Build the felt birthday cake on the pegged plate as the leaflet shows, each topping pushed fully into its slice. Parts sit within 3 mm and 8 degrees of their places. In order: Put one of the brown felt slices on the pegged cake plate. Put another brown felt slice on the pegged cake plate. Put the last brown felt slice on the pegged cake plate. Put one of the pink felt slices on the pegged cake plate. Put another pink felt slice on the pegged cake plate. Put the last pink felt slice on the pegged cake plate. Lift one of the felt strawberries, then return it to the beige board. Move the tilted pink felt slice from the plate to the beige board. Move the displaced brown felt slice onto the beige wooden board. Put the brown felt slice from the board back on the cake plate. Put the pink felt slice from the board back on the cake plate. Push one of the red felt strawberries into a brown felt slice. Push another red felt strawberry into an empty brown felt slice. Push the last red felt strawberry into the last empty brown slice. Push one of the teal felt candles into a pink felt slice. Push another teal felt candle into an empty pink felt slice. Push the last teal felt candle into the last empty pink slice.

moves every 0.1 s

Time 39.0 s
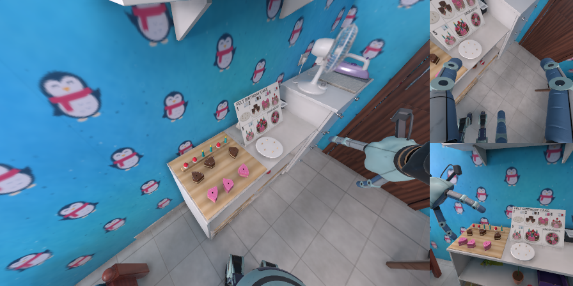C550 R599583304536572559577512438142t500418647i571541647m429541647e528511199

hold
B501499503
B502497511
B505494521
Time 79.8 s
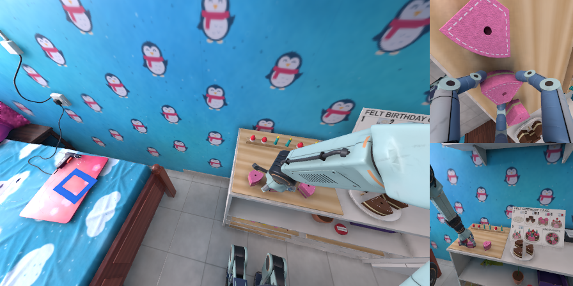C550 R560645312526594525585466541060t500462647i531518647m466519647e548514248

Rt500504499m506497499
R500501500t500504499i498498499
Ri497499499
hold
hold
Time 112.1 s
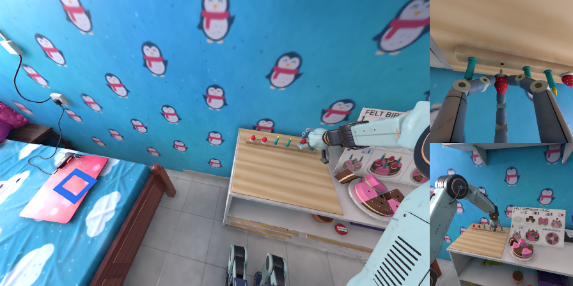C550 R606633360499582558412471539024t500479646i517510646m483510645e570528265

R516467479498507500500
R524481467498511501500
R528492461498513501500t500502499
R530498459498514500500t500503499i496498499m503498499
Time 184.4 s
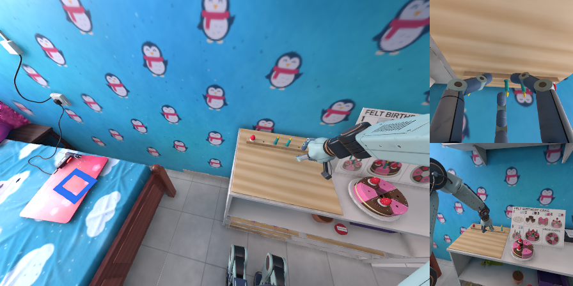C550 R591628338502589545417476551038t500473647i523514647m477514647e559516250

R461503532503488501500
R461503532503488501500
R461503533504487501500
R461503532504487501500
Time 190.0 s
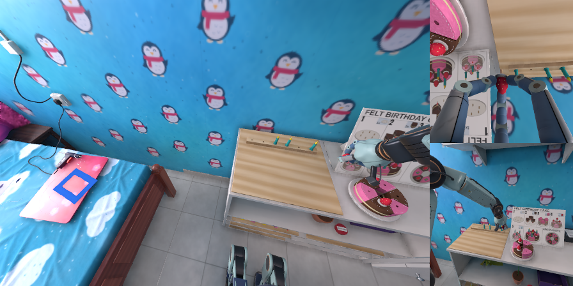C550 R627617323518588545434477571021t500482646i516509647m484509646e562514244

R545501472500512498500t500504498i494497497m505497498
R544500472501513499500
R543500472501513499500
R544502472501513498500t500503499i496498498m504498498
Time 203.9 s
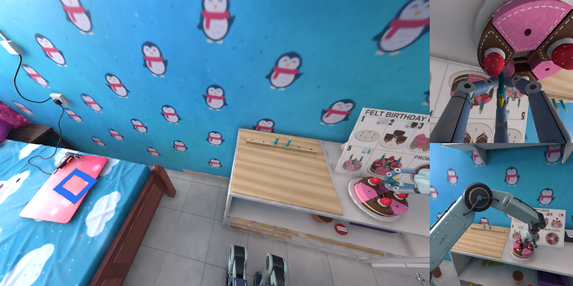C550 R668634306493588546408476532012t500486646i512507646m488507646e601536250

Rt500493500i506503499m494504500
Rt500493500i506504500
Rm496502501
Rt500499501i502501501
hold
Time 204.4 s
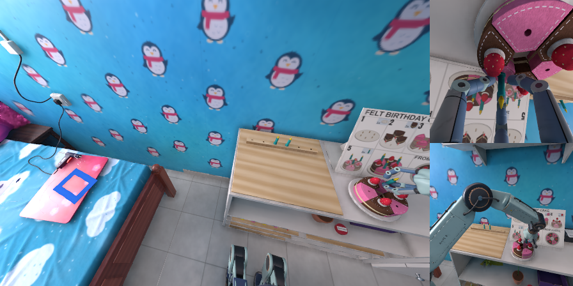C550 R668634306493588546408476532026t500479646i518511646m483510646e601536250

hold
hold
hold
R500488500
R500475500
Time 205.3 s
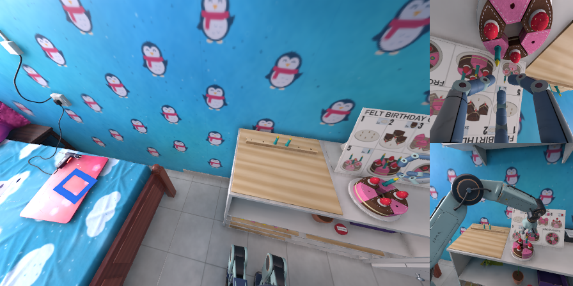C550 R664614309495588546410476536027t500479647i519511647m481511646e593529248

R462482524500508500500
R458494527500509500500
R456499528500510499500
R456500528500511499500
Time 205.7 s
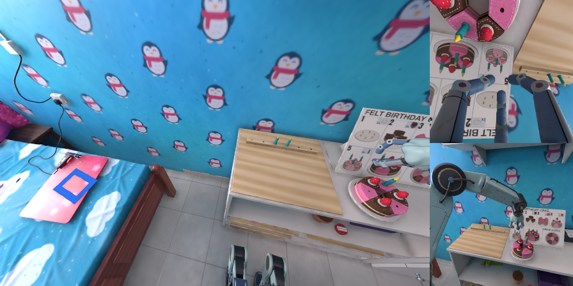C550 R646611321503589546415478548028t500478647i519511647m481511646e579521248

R456500528501510500500
R456500529501510500500
R456500528501510500500
R456500528501510499500
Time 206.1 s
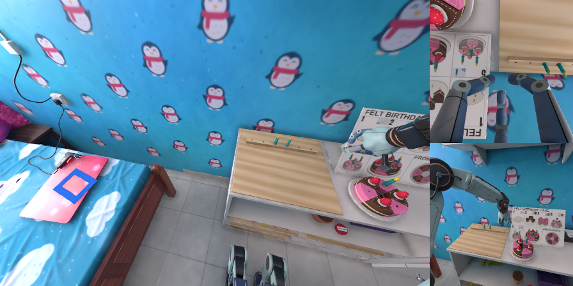C550 R627611334511588546424478561028t500478647i519511647m481511646e567517248

R456500528502510499500
R456500528502510500500
R457500528502510500500
R456500529502510500500
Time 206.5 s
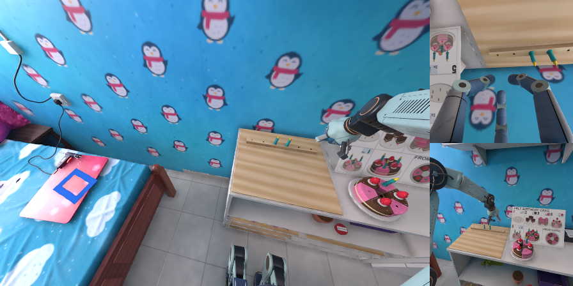C550 R608611346520586546433477571028t500478647i519511647m481511646e560516249

R456503528503510500500
R456507528503510500500
R459513526503510500500
R461519525503510500500
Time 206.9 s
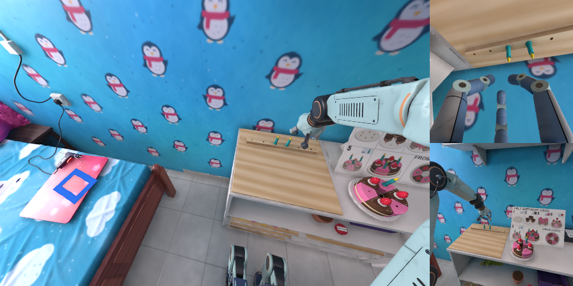C550 R590615358527584546444475579028t500478647i519511647m481511646e555518255

R463525524503509500500
R468528521503507500500
R475524516503506500500
R483517511502504500500
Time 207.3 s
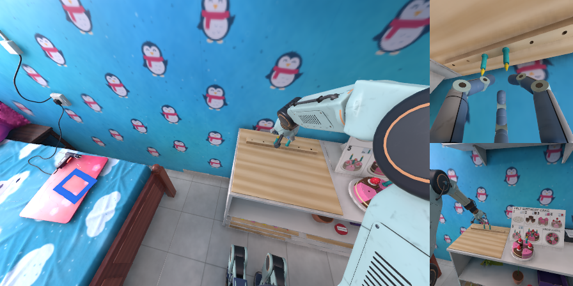C550 R577625367533583546452472583028t500478647i519511647m481511646e552524265

R492508505
R498503502
hold
hold
hold
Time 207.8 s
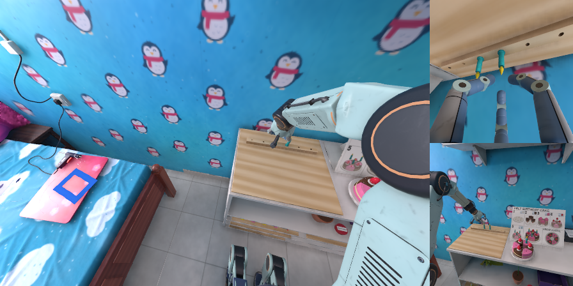C550 R576627368533582546453472584028t500478647i519511647m481511646e551525267

R500508500
R500517500500501500500
R500523500
R500524500
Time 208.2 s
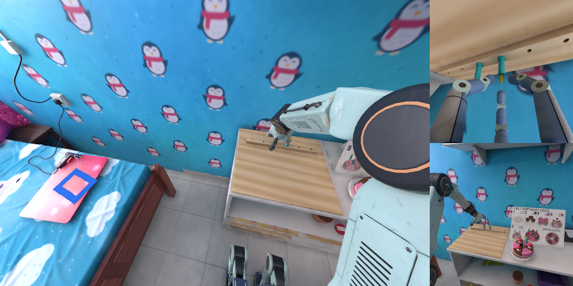C550 R576633368533582546454472584028t500478647i519511647m481511646e551528270

R500520500
R500515500t500505500i495497500m504498500
R500510500
R500508500t500502500i498499500m502499500
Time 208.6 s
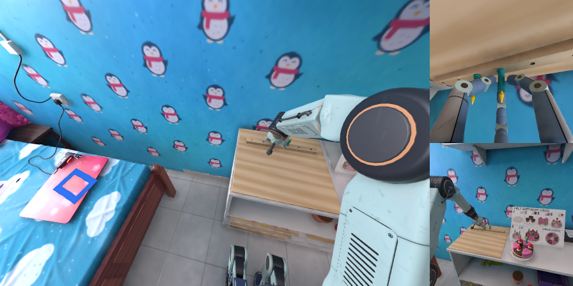C550 R576640368533582546454472584021t500482647i516509647m484510647e551531274

R500505500t500505498i495497497m505497498
R500502500t500501500i499499500m501499500
hold
Rt500504501i498499501m503498501
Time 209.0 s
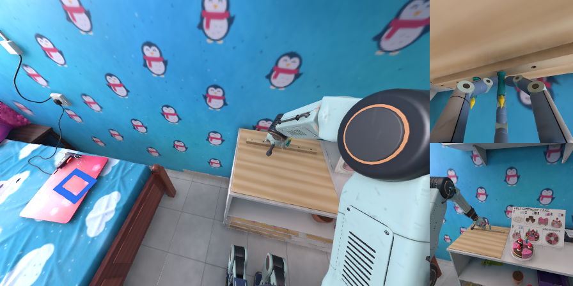C550 R576641368533582546454472584017t500484647i514508646m486508646e552531274

Rt500505500i496498500
Rt500506500i495497500m504497500
Rt500502499i498498499m502499499
Rt500505497i494496496m507496496
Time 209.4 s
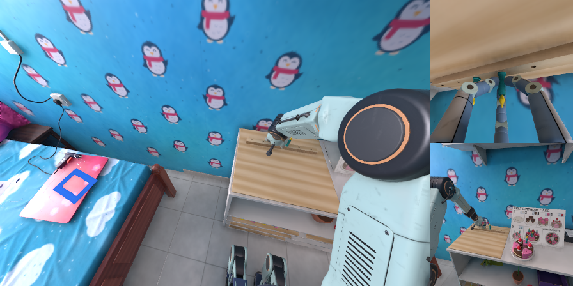C550 R576641368533582546454472584012t500487648i512507648m487507648e552531274

Rt500508495i490494493m511494493
Rt500510495i489493493m511494493
Rm510494495
Rm509494495
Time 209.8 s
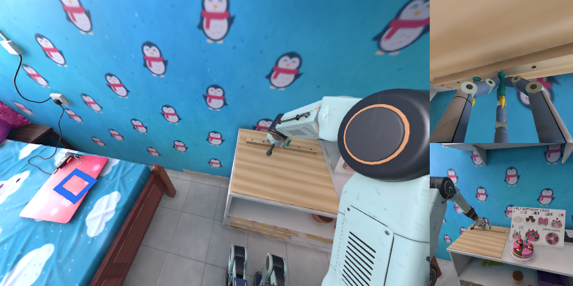C550 R576641368533582546454472584009t500489646i512506646m490507646e552531274

Rt500508496
hold
R500498500t500507497i491495496m507495497
R500488500t500505497i493497496m505496497
R501477499
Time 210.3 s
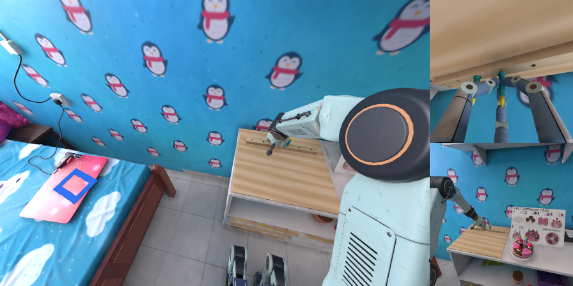C550 R576639368533582546454472584009t500488646i511506646m489506646e551530273

R505466495500501501500t500506497
R513461488500503501500
R524472478499506502500
R533487470498509503500
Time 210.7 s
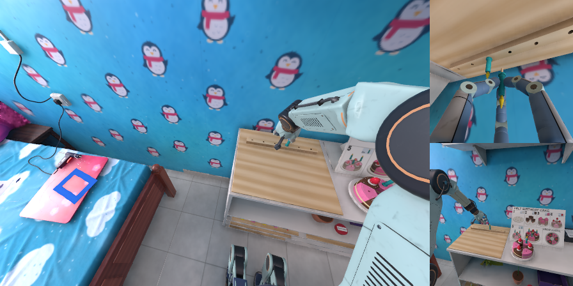C550 R582625362534583544458471586009t500488646i511507646m489506646e553523264

R537496467497510503500
R538499465498510503500
R538500465498510503500
R537500465497510502500
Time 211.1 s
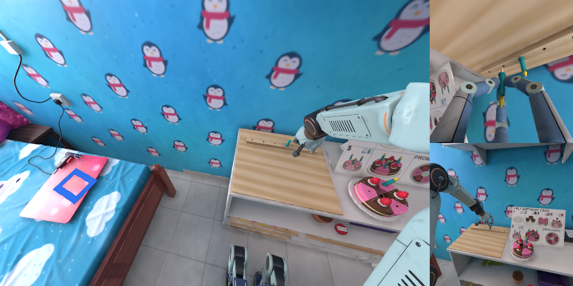C550 R598624347536586537473472592009t500488646i511507646m489506646e556519256

R537500465497510502500i494495497
R538500466498510502500
R538500465498510502500
R538500465498510501500
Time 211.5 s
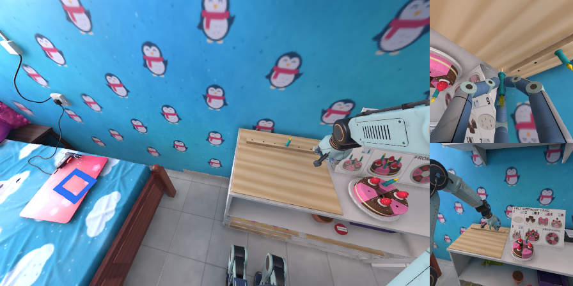C550 R614624331537588529488474596009t500488646i512506646m489506646e559517251

R538500466498510501500t500507497i492495496m506497497
R537500466498511501500m507496497
R537500466498511500500t500508496i490494495m508495496
R538500465498510500500
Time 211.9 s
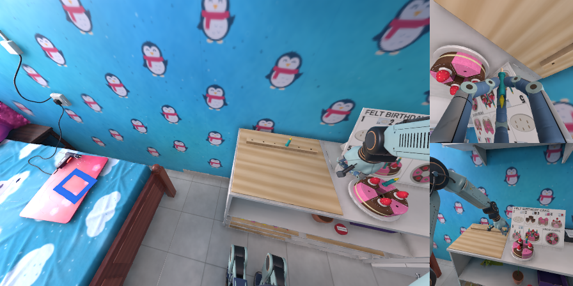C550 R631624315540589520503476597009t500488646i512506646m490506646e562516248

R537501466498510500500i490494494
R535503468498510500500t500508496
R527506475498508500500
R518507483499505500500
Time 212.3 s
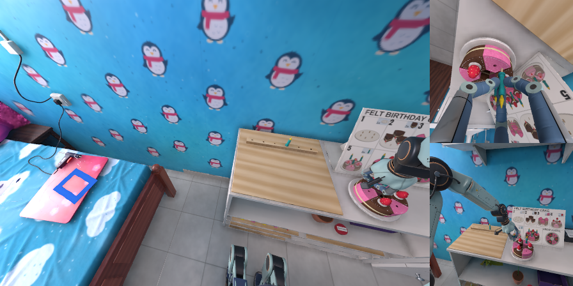C550 R645626302541590513517479596008t500489646i511506646m490506646e567517247

R509504492
hold
hold
hold
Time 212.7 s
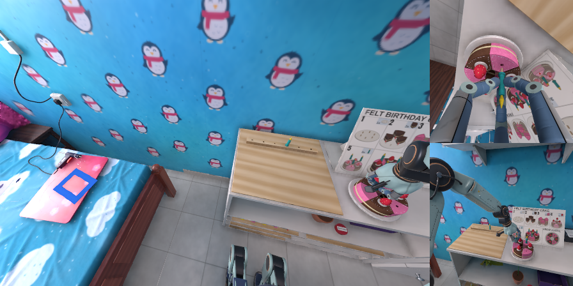C550 R647627299541590512519479596008t500489646i511506646m490506646e568517248

hold
hold
hold
R500501500500501499500
R500503500500501498500
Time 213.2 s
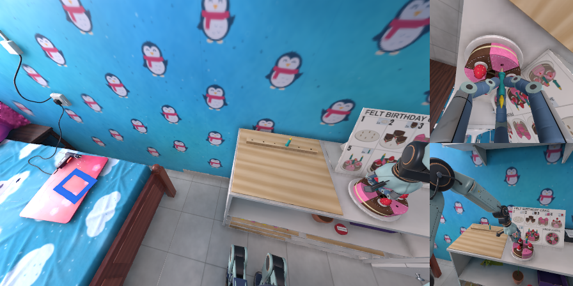C550 R647627299543590511519479596008t500489646i511506646m490506646e568517248

R500505500500500497500
R500505501500500497500
R500505500500500498500
R500505500
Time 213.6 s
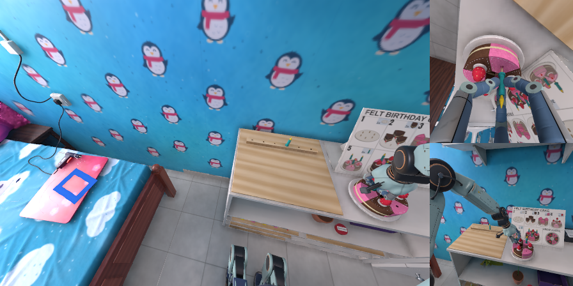C550 R648629299546588512518478596008t500489646i511506646m490506646e568518249

R500505500
R500504500
R500504500
R500505500
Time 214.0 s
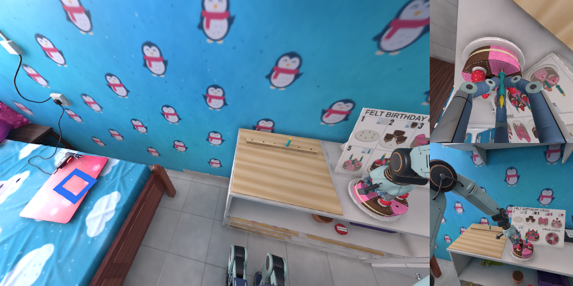C550 R647631300546588512518478596008t500489646i511506646m490506646e569518249

R500505500
R500505500
R500505500
R500505500
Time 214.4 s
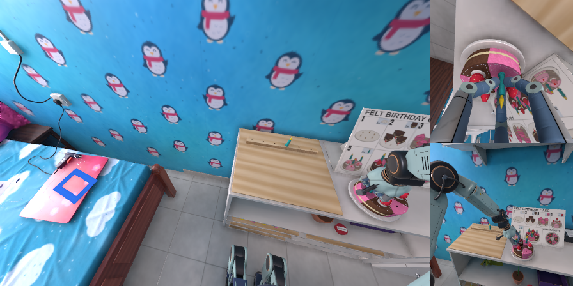C550 R648634300546588512518478596008t500489646i511506646m490506646e570519250

R500504500
hold
hold
Rt500507497i493495496m506496497
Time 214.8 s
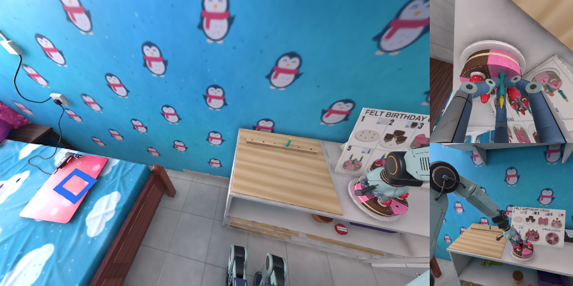C550 R648634300546588512518478596008t500489646i511506646m490506646e570519251

Rt500502499i498498499m502499499
Rt500499500i501501500m499501500
Rt500497500i503502500m497502500
Rt500495500i504502500m496502500
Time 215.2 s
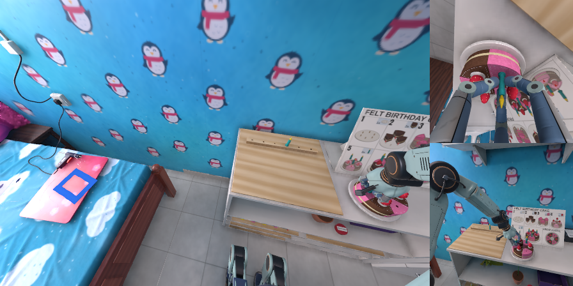C550 R648634300546588512518478596013t500486646i513508646m487507646e570519251

Rt500491500i507504500m493504500
Rt500493500i504502501m495503501
Rt500496500
hold
hold
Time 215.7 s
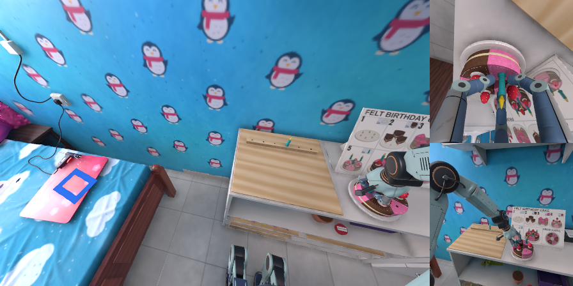C550 R648634300546588512518478596026t500479647i518510647m482510647e570519251

R500488500
R500474500
R497461503500499500500
R492456508500498500500i501501500m499501500
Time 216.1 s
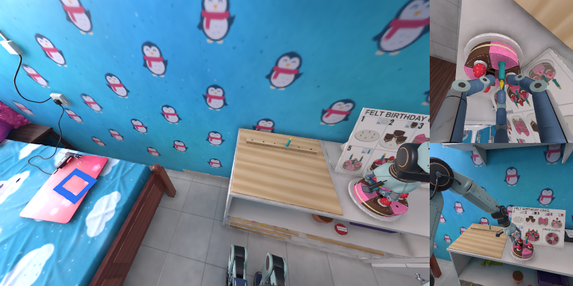C550 R647624300546588512518478596026t500479647i518510647m482510647e566516247

R481467520501495500500
R471482532501491500500
R466493538501490500500
R464498540501490499500
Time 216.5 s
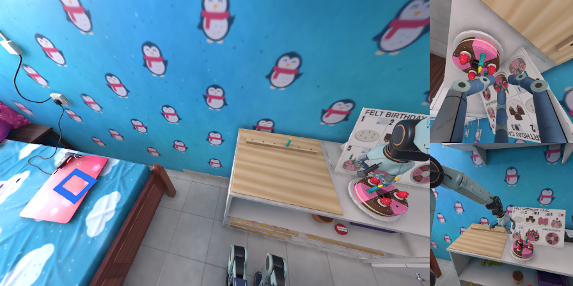C550 R638614310545588517509477597028t500479647i519511647m481511647e560514244

R464500540502489499500
R464501539502489499500
R464501539502490499500
R464500539502490499500
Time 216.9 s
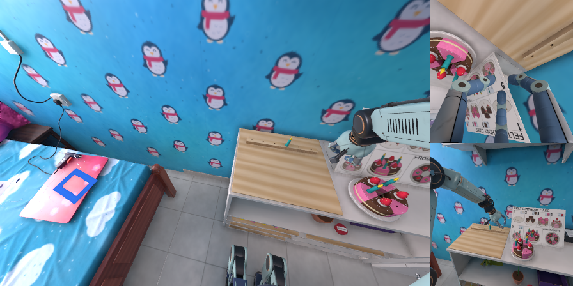C550 R622614328543587525493475597028t500479647i519511647m481511647e558515248

R464500540502489499500
R465502539502489499500
R465507538502490498500
R465512538502490498500
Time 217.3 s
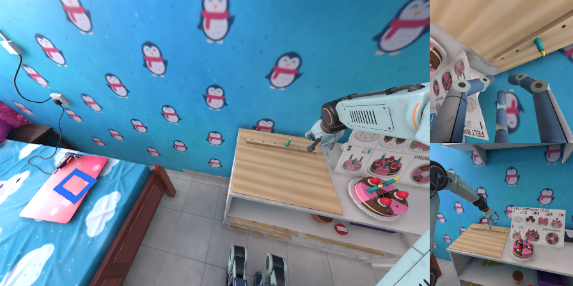C550 R607615346541585534477473594028t500479647i519511647m481511647e557518255

R467519537502491498500
R471523532502492498500
R478522524502493499500
R485517516502495499500
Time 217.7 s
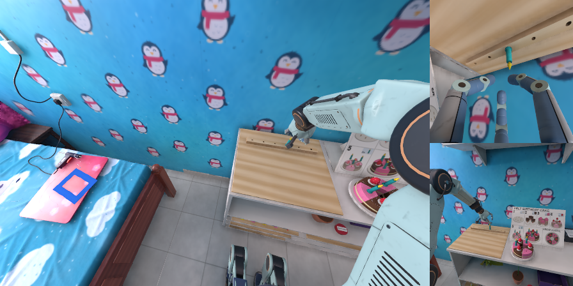C550 R592624362538583541464472589028t500479647i519511647m481511647e555524265

R493509508
hold
hold
hold
hold
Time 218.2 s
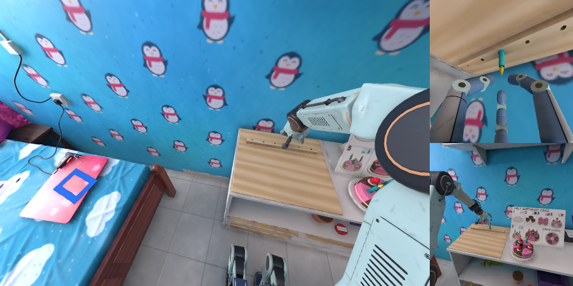C550 R591627364538582543462472588028t500479647i519511647m481511647e555526267

R500508500500499500500
R500517500
R501523500
R500524500
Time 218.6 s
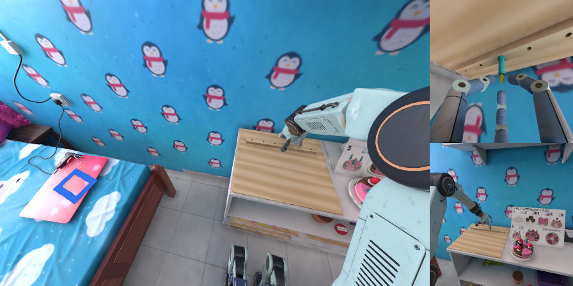C550 R591633364538582543461472588028t500479647i519511647m481511647e556528270

R500519500
R500514500t500505500i495497500m504497500
R500510500
R500509500t500501500i498499500m501499500
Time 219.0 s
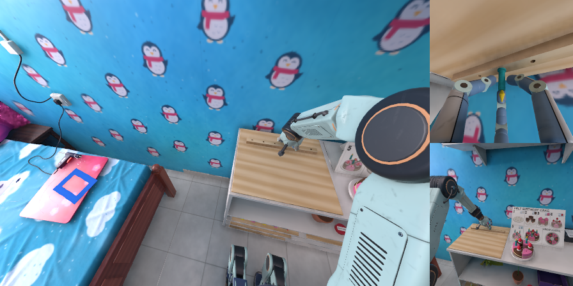C550 R591640364538582543461471588021t500482647i516509647m483510647e556531273

Rt500504498i494497497m506497497
Rt500501500i499500500m502499500
hold
R500500500t500503501i497498501m502499501
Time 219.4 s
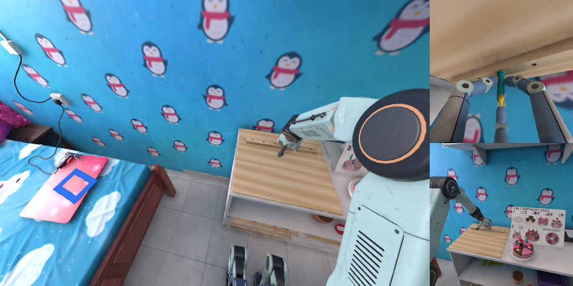C550 R591641364537582543461472588016t500484646i513508647m486508646e556531274

Rt500504500m504498500
Rt500505500i495497500m504497500
Rt500502499i497498498m502499499
Rt500504497i493496495m506496496
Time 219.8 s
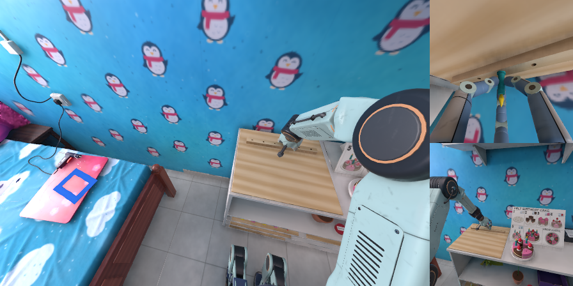C550 R591641364537582543461471588012t500486647i511507648m487507647e556531273

Rt500508495i490493493m510494493
Ri489493494m510494494
Rm509495495
Rm508496496
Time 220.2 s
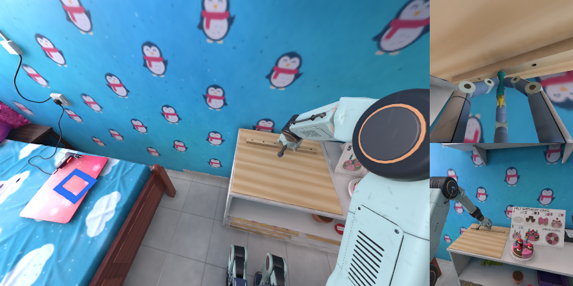C550 R591641364537582543461472588009t500487646i510506646m489506645e556531274

Ri491494495
hold
R500494500
R500483500
R505471495500501501500
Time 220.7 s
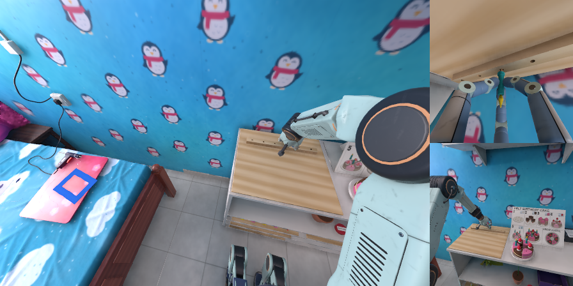C550 R591638364537582543461471588009t500487646i510506646m489506645e556530272

R512463487499504502500
R519460480499507503500
R522460477498508503500
R523460475498508503500
